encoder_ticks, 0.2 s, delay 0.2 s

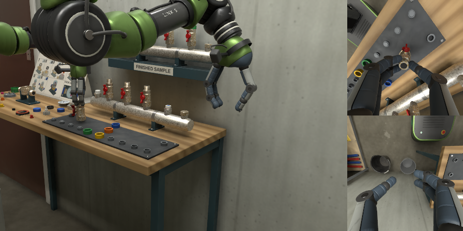R joints 9 -12 120 -39 -95 -111, 378 -334 195, 0 0 -100, -8 100 0, 37, tips 0 -28 146, 12 27 147, -12 27 147. L joints 8 -11 100 -23 -57 -141, 433 305 82, -2 -2 -100, 77 64 -3, 12, tips 0 15 145, 12 -15 146, -12 -14 147. Torso joints 790. Base. Camera -298 -688 375, 77 58 -28, 61 -79 3
2145,1909,3412,1607,962,780,37,0,-28,146,12,27,147,-12,27,147,2139,1920,3189,1786,1398,445,12,0,15,145,12,-15,146,-12,-14,147,790,0,0,2048

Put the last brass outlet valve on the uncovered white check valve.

2145,1908,3413,1607,962,780,37,0,-28,146,12,26,147,-12,26,147,2100,1997,3119,1630,1070,974,0,0,7,142,12,-8,144,-12,-7,144,790,0,0,2048
